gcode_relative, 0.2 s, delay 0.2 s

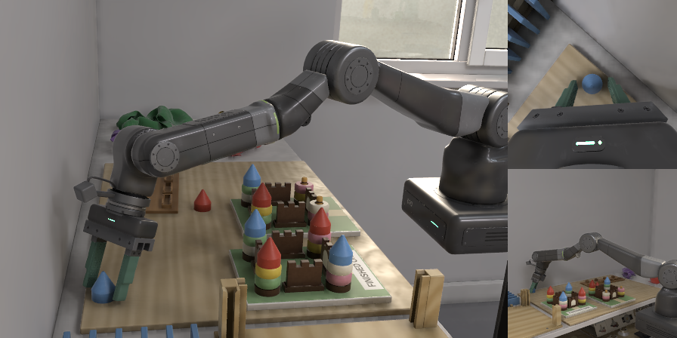R 851 291 851, 26 27 -93, 71 -70 0, 58. Base. Camera 796 1190 1339, -18 -93 -31, -98 18 4

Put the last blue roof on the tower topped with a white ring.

G91 G1 X0.0 Y0.0 Z0.0 A0.0 B0.0 C0.0 S36.1
